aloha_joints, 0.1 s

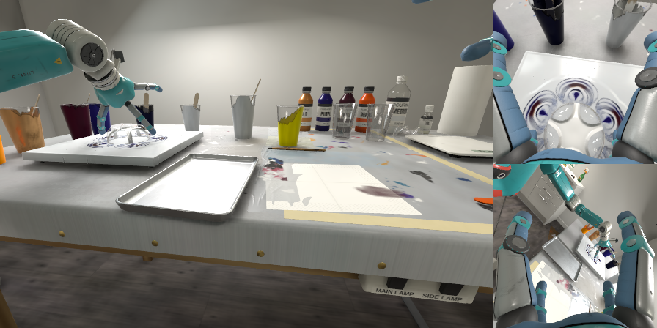R joints 50 45 -3 100 128 -83 46, 441 -167 1010, -18 97 -17, 98 19 1, 126, tips 0 -73 123, 72 0 123, 0 72 123, -72 0 123. L joints 60 49 -26 75 -147 64 -11, 735 404 847, 78 13 -61, 54 -63 55, 126, tips 0 93 109, 92 0 110, 0 -92 111, -92 0 110. Torso joints 271. Camera 172 13 901, 94 13 -32, 14 -99 0
[1.039, 0.852, -0.457, 1.303, -2.558, 1.123, -0.193, 1.00, 0.000, 0.093, 0.109, 0.092, 0.000, 0.110, 0.000, -0.092, 0.111, -0.092, 0.000, 0.110, 0.878, 0.784, -0.055, 1.741, 2.238, -1.445, 0.807, 1.00, 0.000, -0.073, 0.123, 0.072, 0.000, 0.123, 0.000, 0.072, 0.123, -0.072, 0.000, 0.123, 0.271]

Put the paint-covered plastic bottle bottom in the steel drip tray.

[1.026, 0.847, -0.461, 1.302, -2.566, 1.109, -0.187, 1.00, 0.000, 0.092, 0.110, 0.093, 0.000, 0.110, 0.000, -0.093, 0.110, -0.093, 0.000, 0.110, 0.878, 0.785, -0.055, 1.741, 2.238, -1.445, 0.807, 1.00, 0.000, -0.073, 0.123, 0.072, 0.000, 0.123, 0.000, 0.072, 0.123, -0.072, 0.000, 0.123, 0.271]
